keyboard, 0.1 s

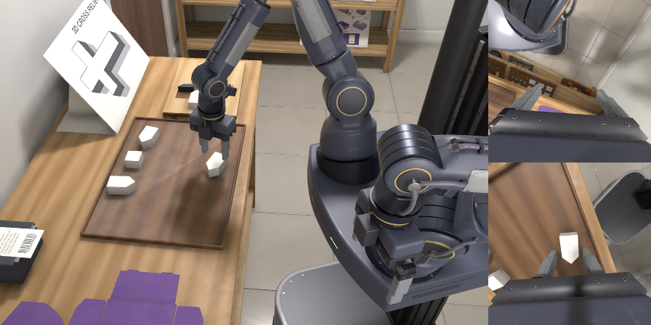R -88 861 945, 1 100 0, 89 -1 -45, 51. L 199 634 433, 0 100 0, 26 0 -97, 110. Base. Camera 930, -1 69 72, 100 1 0

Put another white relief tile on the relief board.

R> f2
